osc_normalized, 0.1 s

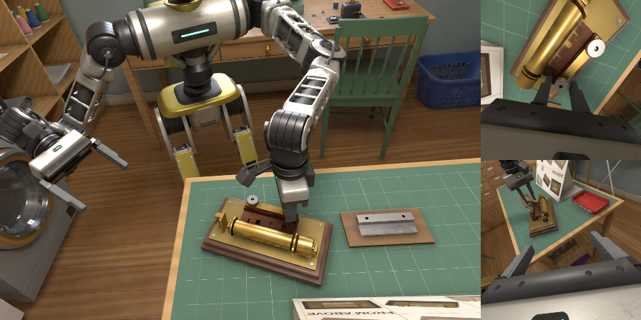R 396 -303 978, 63 59 -50, 69 -73 0, 110. L 557 40 895, 0 0 -100, -96 27 0, 34. Base. Camera 891 -141 1413, -69 19 -70, 35 93 -10

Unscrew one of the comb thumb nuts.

[0.000, 0.000, 0.000, 0.000, 0.000, 0.000, -1.00, 0.000, 0.000, 0.000, 0.002, 0.001, -0.356, 0.38, 0.000, 0.000, 0.000]
